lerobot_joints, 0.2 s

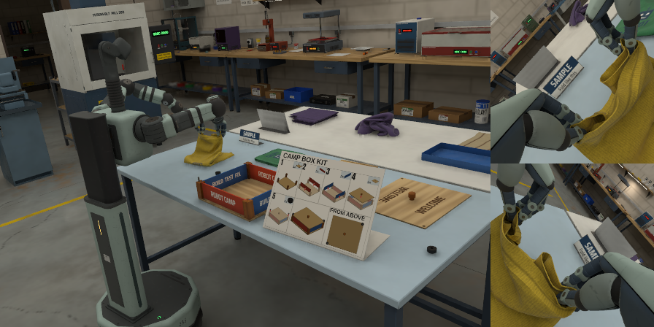R joints 99 28 80 83 48 10 -53, 618 -57 938, 1 15 -99, 94 35 6, 0, tips 13 33 106, 20 43 106, 4 44 106, -11 38 102. L joints 118 23 47 89 26 1 -35, 615 80 935, 1 -15 -99, -94 32 -6, 0, tips 12 -35 104, 19 -42 106, 4 -45 104, -10 -38 102. Torso joints 706. Base. Camera -1071 -1706 1613, 71 62 -34, 63 -77 -10
{"right_j1.pos": 99.1, "right_j2.pos": 27.6, "right_j3.pos": 80.0, "right_j4.pos": 83.3, "right_j5.pos": 47.7, "right_j6.pos": 9.8, "right_j7.pos": -52.8, "right_grip.pos": 0, "right_thumb_x.pos": 13.1, "right_thumb_y.pos": 32.8, "right_thumb_z.pos": 105.9, "right_index_x.pos": 19.6, "right_index_y.pos": 43.1, "right_index_z.pos": 105.7, "right_middle_x.pos": 4.0, "right_middle_y.pos": 44.1, "right_middle_z.pos": 105.9, "right_ring_x.pos": -10.9, "right_ring_y.pos": 38.0, "right_ring_z.pos": 101.8, "left_j1.pos": 117.7, "left_j2.pos": 22.9, "left_j3.pos": 46.6, "left_j4.pos": 89.1, "left_j5.pos": 25.8, "left_j6.pos": 1.0, "left_j7.pos": -35.3, "left_grip.pos": 0, "left_thumb_x.pos": 12.4, "left_thumb_y.pos": -35.3, "left_thumb_z.pos": 104.2, "left_index_x.pos": 19.2, "left_index_y.pos": -42.4, "left_index_z.pos": 105.6, "left_middle_x.pos": 4.2, "left_middle_y.pos": -44.7, "left_middle_z.pos": 104.3, "left_ring_x.pos": -10.1, "left_ring_y.pos": -38.4, "left_ring_z.pos": 102.0, "t1.pos": 706.0, "forward.pos": 0.0, "left.pos": 0.0, "turn_left.pos": 0.0}

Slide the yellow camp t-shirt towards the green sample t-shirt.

{"right_j1.pos": 97.1, "right_j2.pos": 25.9, "right_j3.pos": 78.5, "right_j4.pos": 78.7, "right_j5.pos": 44.6, "right_j6.pos": 8.8, "right_j7.pos": -55.4, "right_grip.pos": 1, "right_thumb_x.pos": 15.6, "right_thumb_y.pos": 59.9, "right_thumb_z.pos": 94.2, "right_index_x.pos": 16.2, "right_index_y.pos": 30.0, "right_index_z.pos": 99.8, "right_middle_x.pos": 4.2, "right_middle_y.pos": 35.3, "right_middle_z.pos": 101.5, "right_ring_x.pos": -10.9, "right_ring_y.pos": 37.9, "right_ring_z.pos": 101.7, "left_j1.pos": 114.3, "left_j2.pos": 21.3, "left_j3.pos": 45.8, "left_j4.pos": 84.7, "left_j5.pos": 23.7, "left_j6.pos": 0.5, "left_j7.pos": -36.7, "left_grip.pos": 0, "left_thumb_x.pos": 14.9, "left_thumb_y.pos": -56.1, "left_thumb_z.pos": 94.7, "left_index_x.pos": 16.0, "left_index_y.pos": -28.3, "left_index_z.pos": 99.2, "left_middle_x.pos": 4.2, "left_middle_y.pos": -40.9, "left_middle_z.pos": 102.7, "left_ring_x.pos": -10.0, "left_ring_y.pos": -38.3, "left_ring_z.pos": 101.9, "t1.pos": 706.0, "forward.pos": -0.1, "left.pos": 0.0, "turn_left.pos": 0.0}
